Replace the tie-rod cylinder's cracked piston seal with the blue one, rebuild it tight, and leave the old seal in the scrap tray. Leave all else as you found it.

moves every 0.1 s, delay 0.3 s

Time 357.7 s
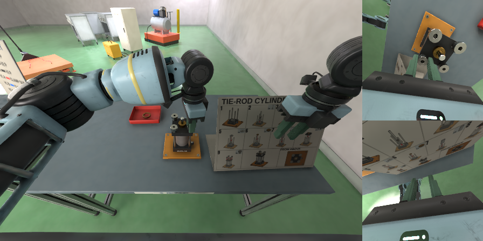C545 R577574301500600500599500490030e633537252 L507584319500600500483500599024e434539298 E500545

L501501500500557500500e500500500
L501501500500557500500
L501501500500557500500
L500501500500558500500
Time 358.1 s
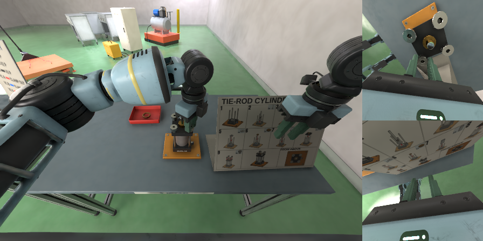C545 R577574301500600500599500490030e633537252 L507584319500600500563500578024e434539298 E500545

L500501500500558500500e500500500
L500501500500557500500
L500501500500554500500
L500501500500536500500
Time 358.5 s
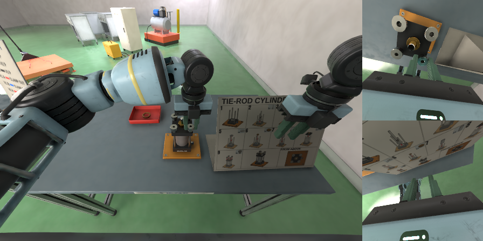C545 R577574301500600500599500490030e633537252 L507584319500600500600500492024e434540298 E500545

L500501500500514500500
hold
hold
L500501500500500500510
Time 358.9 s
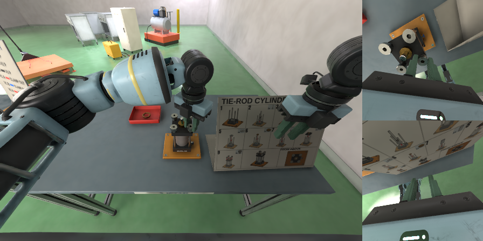C545 R577574301500600500599500490030e633537252 L507584319500600500576500435024e434540298 E500545

hold
L500501500500499500500
hold
L500500500500489500500
L500500500500467500500e500496500
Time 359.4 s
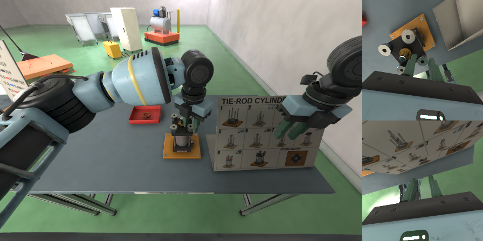C545 R577574301500600500599500490030e633537252 L507584319500600500575500434035e434540298 E500545

L500500500500450500500
L500499500500444500500
L500499500500443500500e500498500
L500500500500442500500
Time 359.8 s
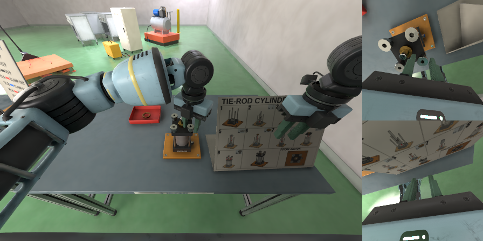C545 R577574301500600500599500490030e633537252 L507584319500600500583500445034e434540298 E500545

L500500500500442500500
L500500500500443500500e500498500
L500500500500443500500
L500500500500443500500e498497499
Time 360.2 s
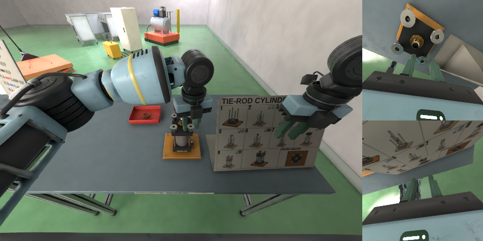C545 R577574300500600500599500490030e633537252 L507584319500600500594500535034e434539298 E500545

L500500500499443500500
L500500500500443500500
L500501500500443500500e499498500
L500500500500443500500
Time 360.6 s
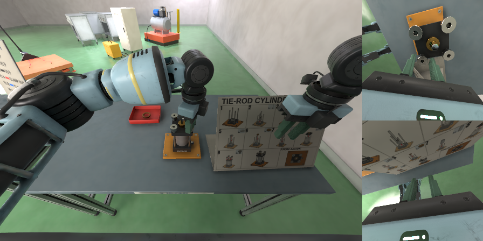C545 R577574301500600500599500490030e633537252 L507584319500600500535500594034e433539298 E500545

L499500500500443500500
L500500500500443500500e498496499
L500500500500443500500
L500499500500443500500
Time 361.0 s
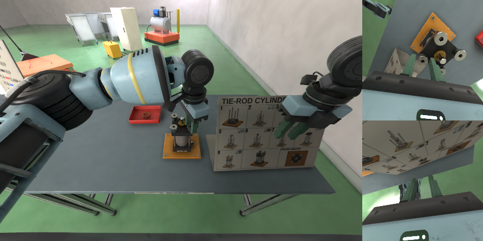C545 R577574300500600500599500490030e633537252 L507584319500600500452500588034e433538298 E500545

L500500500500443500500e500499500
L500500500500443499500
L500500500500443499500e500496500
L500500500500443500500
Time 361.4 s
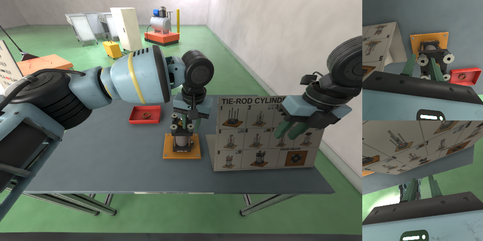C545 R577574301500600500599500490030e633537252 L507584319500600500402499522034e433537298 E500545

L500500500500443500500
L500501500500451500483e501497500
L500500500500473500500
hold
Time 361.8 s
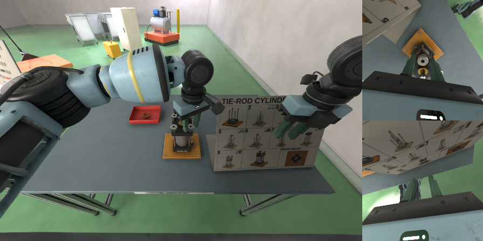C545 R577574301500600500599500490030e633537252 L507584319500600500419500441034e433536298 E500545

hold
L501499500500509500500
L501499500500531500500
L500499500500549499500
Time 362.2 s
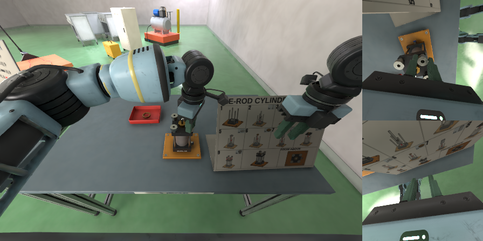C545 R577574301500600500599500490030e633537252 L507584319500600500453500411025e433535297 E500545

L500500500500557500500e499501500
L500500500500557500500
L500500500500557500500
L500500500500557500500
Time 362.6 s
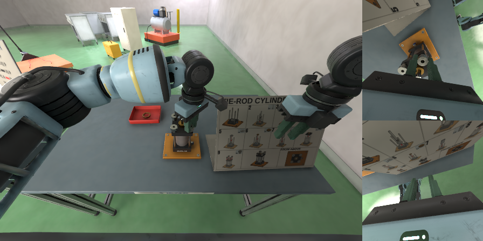C545 R577574301500600500599500490030e633537252 L507584319500600500422500437025e433536297 E500545

L500500500500557500500e500501500
L500500500500557500500
L500500500500557500500
L500500500500557500500e500500500
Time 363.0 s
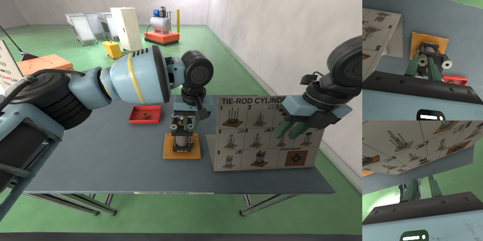C545 R577574301500600500599500490030e633537252 L507584319500600500402500518025e433538298 E500545

L500500500500558500500
L500500500500558500500
L500500500500557500500
L500500500500557500500e500499500
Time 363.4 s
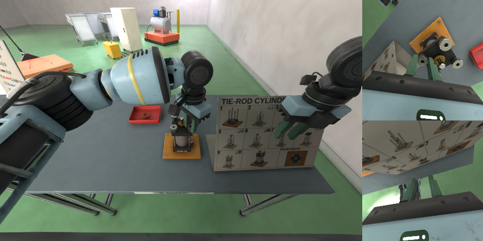C545 R577574301500600500599500490030e633537252 L507585319500600500449500586025e433538298 E500545

L500500500500557500500
L500500500500557500500
L500500501500557500500
L500500501500557500500
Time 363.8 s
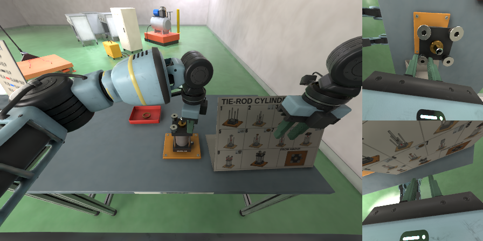C545 R577574301500600500599500490030e633538252 L507585319500600500521500598025e433539298 E500545

L500500501500557500500e500499500
L500500501500557500500
L500500501500557500500
L500500501500557500500e501500500
